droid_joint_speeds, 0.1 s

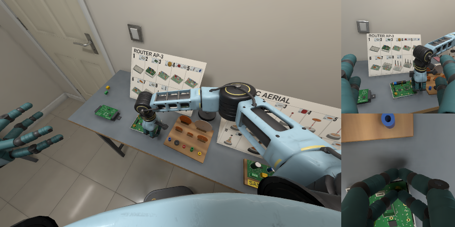R joints 75 6 -99 79 -101 80 114, 422 30 882, -5 -5 -100, -77 63 0, 0, tips 19 -6 131, 19 7 131, -19 7 130, -19 -7 130. L joints -27 16 59 140 -64 77 -134, 337 302 1181, 71 -70 -7, -70 -71 7, 112, tips 19 66 131, 19 -66 131, -19 -66 131, -19 66 131. Torso joints 766. Base. Camera 120 -10 1457, 58 -8 -81, -14 -99 0

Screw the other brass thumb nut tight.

[-0.09, 0.04, 0.12, 0.02, 0.00, -0.05, 1.59, 1.00, 0.000, 0.000, 0.000, 0.000, 0.000, 0.000, 0.000, 0.000, 0.000, 0.000, 0.000, 0.000, 0.00, -0.01, 0.01, 0.01, 0.00, 0.00, 0.00, 0.00, 0.000, 0.000, 0.000, 0.000, 0.000, 0.000, 0.000, 0.000, 0.000, 0.000, 0.000, 0.000, 0.000, 0.000, 0.000, 0.00]
